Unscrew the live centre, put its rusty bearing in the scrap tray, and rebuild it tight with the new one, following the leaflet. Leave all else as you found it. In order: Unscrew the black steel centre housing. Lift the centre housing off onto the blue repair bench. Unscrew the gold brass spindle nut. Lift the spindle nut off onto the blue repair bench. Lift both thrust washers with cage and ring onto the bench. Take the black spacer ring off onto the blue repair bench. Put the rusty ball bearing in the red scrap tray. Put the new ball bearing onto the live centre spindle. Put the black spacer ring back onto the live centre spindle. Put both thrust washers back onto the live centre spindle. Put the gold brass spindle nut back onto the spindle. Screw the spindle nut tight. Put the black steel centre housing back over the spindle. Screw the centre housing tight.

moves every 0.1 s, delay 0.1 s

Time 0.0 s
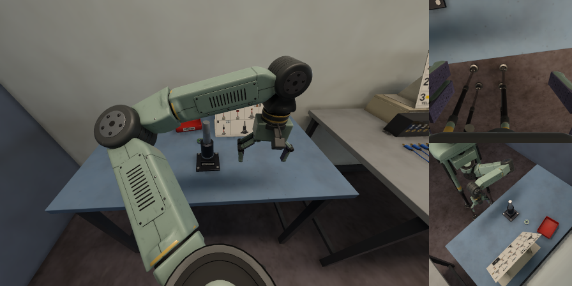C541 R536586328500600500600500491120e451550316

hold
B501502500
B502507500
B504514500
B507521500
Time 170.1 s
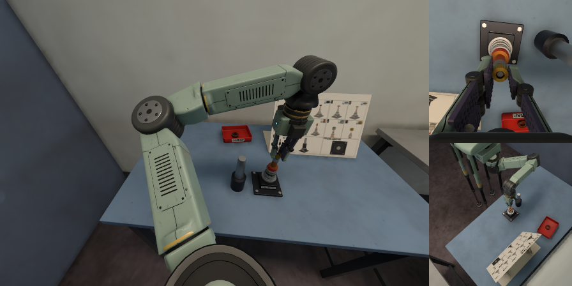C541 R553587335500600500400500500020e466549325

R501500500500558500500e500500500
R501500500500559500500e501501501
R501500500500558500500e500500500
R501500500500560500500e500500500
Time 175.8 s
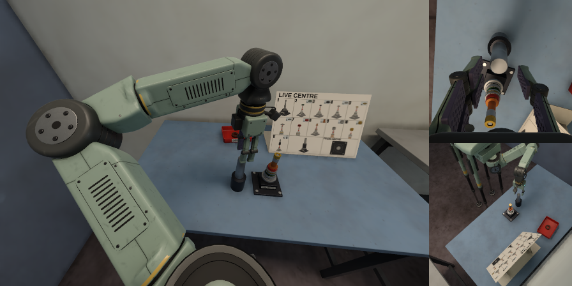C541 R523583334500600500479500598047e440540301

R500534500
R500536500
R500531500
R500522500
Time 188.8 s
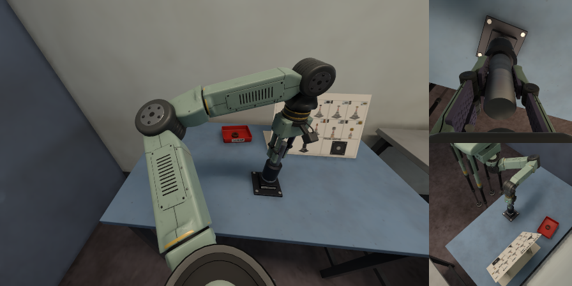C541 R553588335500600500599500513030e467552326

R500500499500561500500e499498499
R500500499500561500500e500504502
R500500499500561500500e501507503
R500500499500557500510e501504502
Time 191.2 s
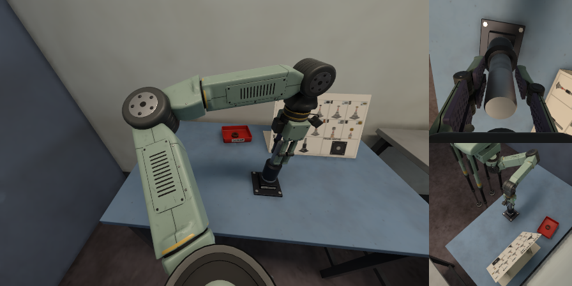C541 R553588335500600500495500600040e465543321

R500500500500439500500e500498499
R500500500500439500500e500502501
R500500500500439500500e500503502
R500501499500439500500e500498499
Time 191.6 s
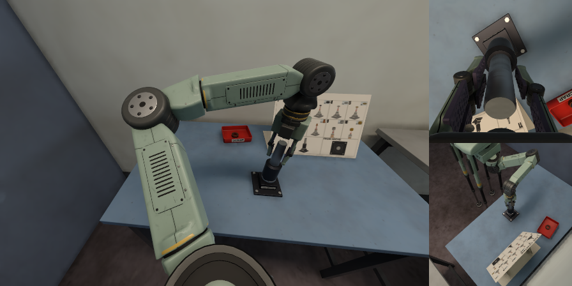C541 R553588335500600500413500550040e465543321

R500500499500439500500e500499499
R500499500500441500500e499501500
R500500500500444500460e501501501
R500500500500465500500
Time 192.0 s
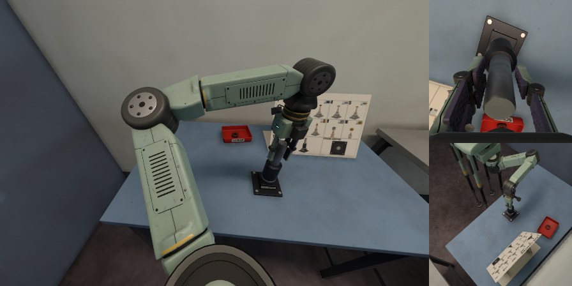C541 R553588335500600500407500464040e465543321

R500500500500490500500
R500500500500521500500
R500500500500547500500e503523512
R500500500500559500500
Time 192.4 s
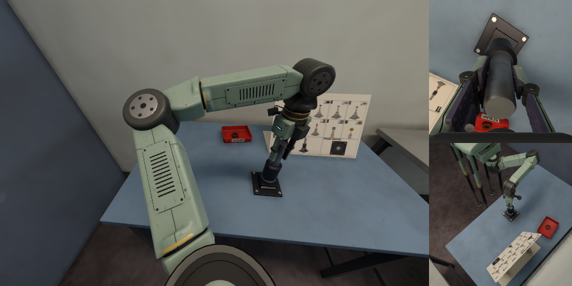C541 R553588335500600500410500457031e465544322

R500501500500560500500e503518509
R500501500500561500500e502507504
R500501500500560500500e500500500
R500501500500561500500e500498499
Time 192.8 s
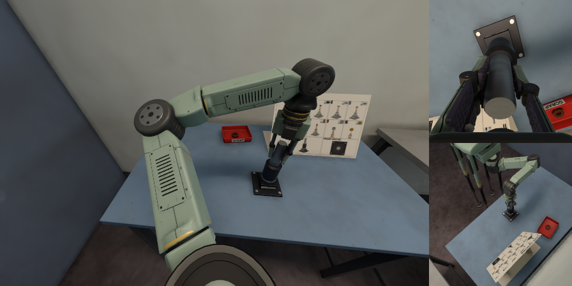C541 R553588335500600500409500542030e466551326

R500501500500560500500e501500500
R500501500500560500500e500498499
R500501500500561500500e501502501
R500501500500561500500e501500500
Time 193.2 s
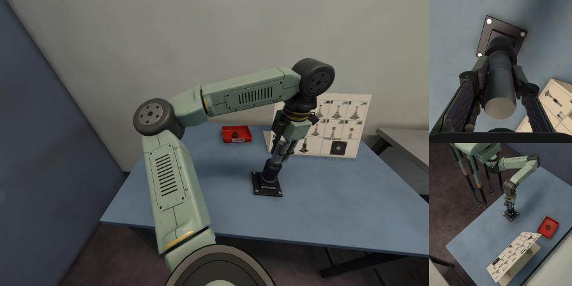C541 R553588335500600500488500599030e466551325

R500501500500560500500e501501501
R500501499500560500500e501499500
R500501499500560500500e500500500
R500501499500560500500e501503501
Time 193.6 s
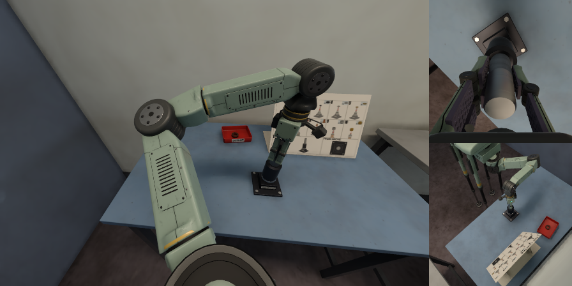C541 R553588335500600500570500571030e466551326

R500501499500560500500e500500500
R500501499500561500500e500502501
R500501499500561500500e500499500
R500501499500561500500e499499499
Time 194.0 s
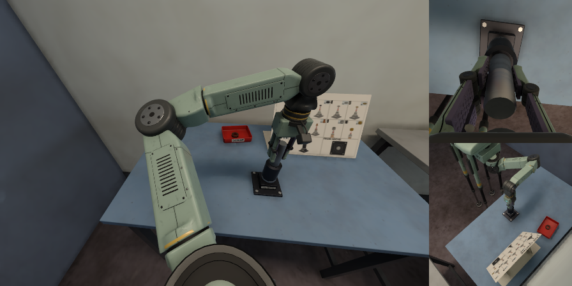C541 R553588335500600500600500491030e467552326

R500501499500561500500e500501500
R500501499500560500500e500505502
R500501499500556500510e500502501
R500501499500537500500
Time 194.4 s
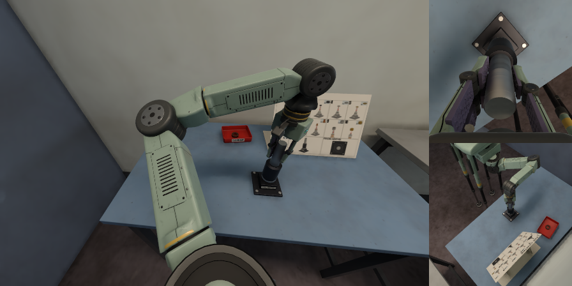C541 R553588335500600500556500417030e467552326

hold
hold
hold
hold
R500498500500475500500
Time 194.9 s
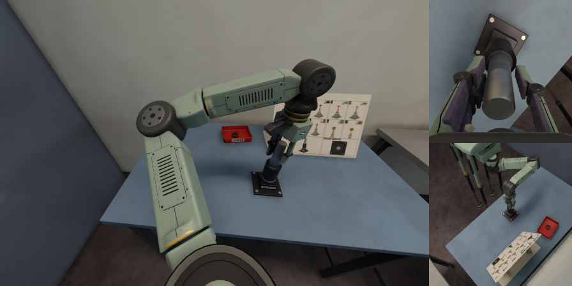C541 R553588335500600500537500407040e467553326

R500497500500451500500e496477489
R500496501500441500500
R500496501500439500500e497481490
R500497501500440500500e498488493
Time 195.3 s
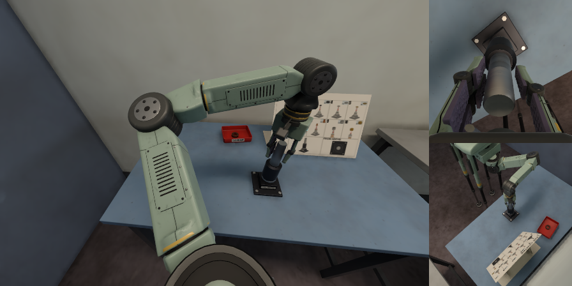C541 R553587335500600500581500442040e466545323

R500497500500439500500e499495497
R500497500500438500500e500499500
R500497500500439500500e501499500
R500497500500439500500e500501500
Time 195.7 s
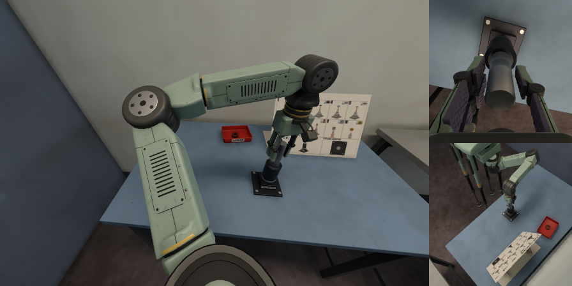C541 R553586335500600500596500527040e466542321

R500497500500440500500e500502501
R500497500500439500500e500496498
R500496500500439500500e500497499
R500496500500439500500e500500500
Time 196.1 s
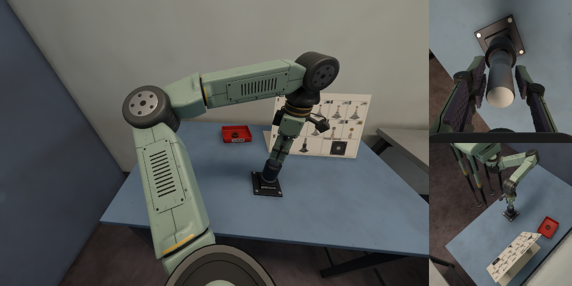C541 R553585335500600499539501592040e466541321

R500497500500438500500e500498499
R500497500500439500500e500499499
R499497500500439500500e501501501
R500497500500439500500e501499500
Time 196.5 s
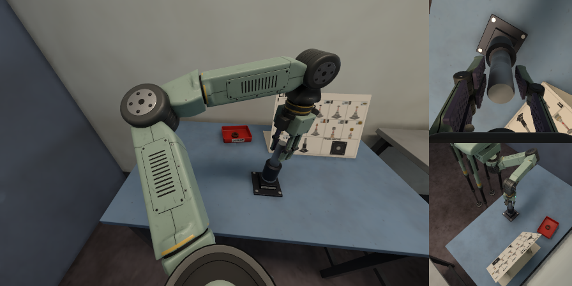C541 R553584335500600500463501593040e466541320

R500497500500439501500e501498499
R500497500500438501500e501500500
R500497500500440500500e500499500
R500497500500442500500e500498499
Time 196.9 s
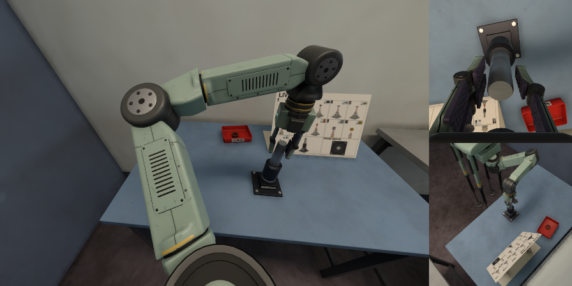C541 R553582335500600500401500517040e466540320

R500497500500444500460e500496498
R500498500500464500500
R500499500500489500500
R500500499500521500500e502513508
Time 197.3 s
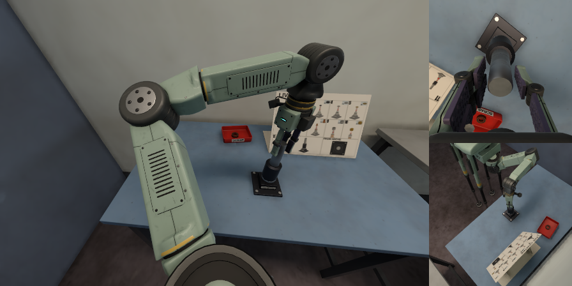C541 R553581335500600500415500447037e466539320

R500500500500546500500
R500500500500558500500
R500500500500560500500e504518510
R500500500500560500500e502509505
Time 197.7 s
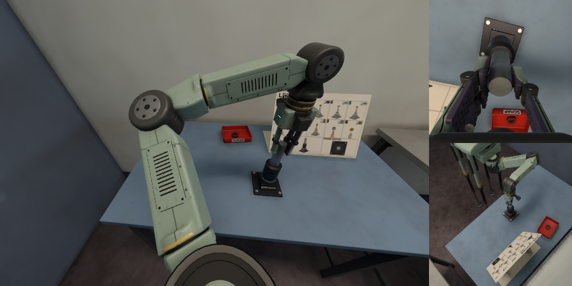C541 R553581335500600500400500498029e467546324

R500500500500559500500e500501500
R500500500500560500500e500500500
R500500500500559500500e501501501
R500500500500560500500e500498499
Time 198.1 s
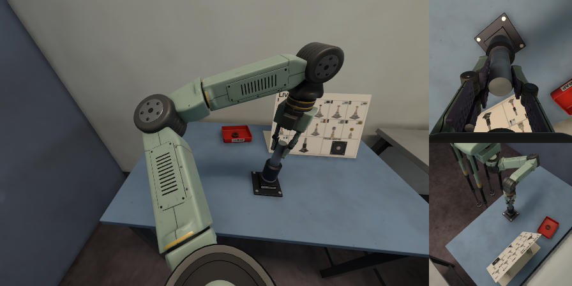C541 R553581335500600500427500568029e468548325

R500500500500559500500e500500500
R500500500500559500500e501501501
R500500500500560500500e500497499
R500500499500560500500e501500500
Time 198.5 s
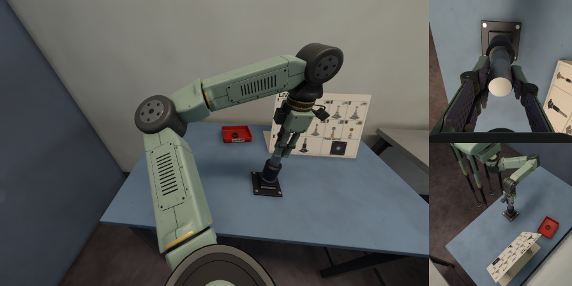C541 R553581335500600500516500599029e468549325

R500500499500559500500e501501500
R500500499500559500500e501502501
R500500499500559500500e501501501
R500500499500561500500e500497499
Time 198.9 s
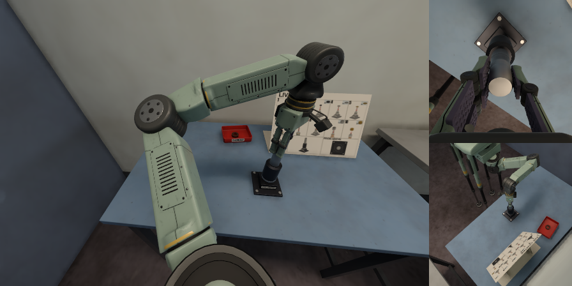C541 R553581335500600500586500551029e468549325

R500500499500559500500e501501501
R500500499500549500500e500498499
R500500499500539500500
R500500499500529500500e501504502
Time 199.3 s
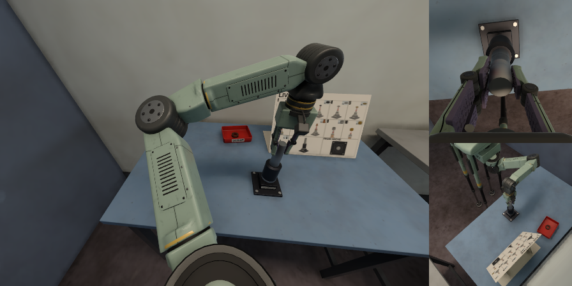C541 R553581335500600500596500472029e468548325

R500500500500523500500e500500500
R500500499500517500500e498494497
R500500499500511500500e498493496
hold
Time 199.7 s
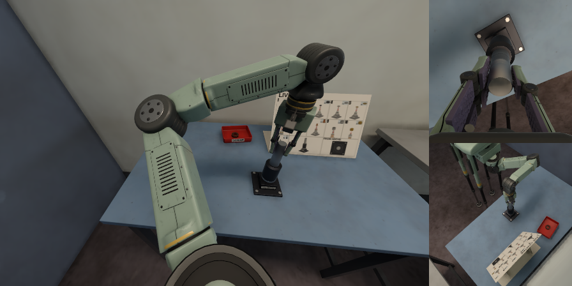C541 R553581335500600500582500443029e468548325

hold
hold
R500500499500503500521
R500499499
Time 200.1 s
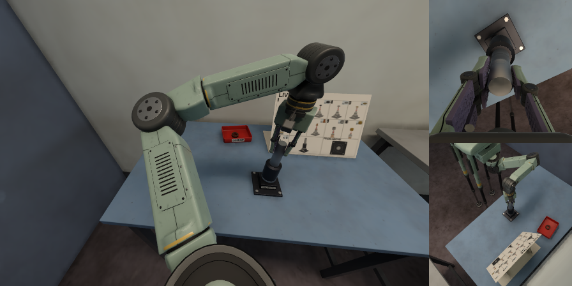C541 R553581335500600500580500440029e467547324

R500492499
R500481500
R500467500500500500500
R501459497500500500518
